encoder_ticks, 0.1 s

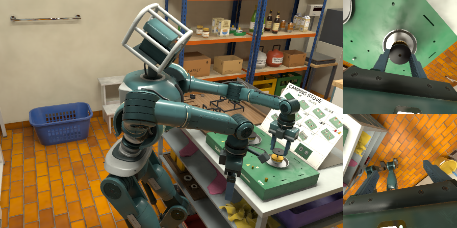R joints -23 130 23 115 -58 71 -144, 389 -304 1036, 0 0 -100, 0 -100 0, 110. L joints 82 16 -72 63 76 -100 106, 575 99 949, 0 0 -100, 88 -48 0, 49. Torso joints 373. Base. Camera 375 -1093 1662, -21 87 -45, 97 25 4
1788,3531,2314,3361,1392,2855,413,110,2978,2225,1225,2763,2909,910,3257,49,373,0,0,2048

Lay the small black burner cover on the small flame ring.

1788,3531,2314,3361,1392,2855,413,110,2972,2225,1223,2763,2905,915,3257,39,373,0,0,2048
